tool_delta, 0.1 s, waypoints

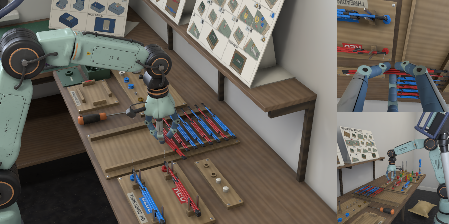R -48 844 1210, 3 100 1, 5 -1 100, 17, tips 0 -14 146, 12 6 145, -18 11 147. Base. Camera 952, -2 53 85, 100 4 0

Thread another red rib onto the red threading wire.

R453376513500497510485t500502499i497502500m507495496 B500500500
